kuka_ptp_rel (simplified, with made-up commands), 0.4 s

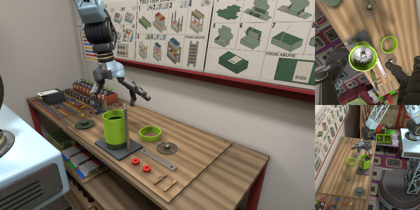R joints -25 23 2 129 -14 25 73, 518 208 981, 9 -6 -99, 84 -53 11, 111, tips 0 -72 176, 30 124 158, 0 62 178, -30 124 157. Torso joints 557. Base. Camera 81 -400 1275, 69 62 -38, 66 -75 -2

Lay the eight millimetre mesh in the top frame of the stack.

PTP_REL {A1 10.09, A2 0.58, A3 2.45, A4 -5.08, A5 3.83, A6 4.62, A7 -12.86}
GRIP(80.7)
SET_thumb({thumb_x 0.0, thumb_y 12.1, thumb_z -0.2})
SET_middle({middle_x 0.0, middle_y -13.5, middle_z -0.1})
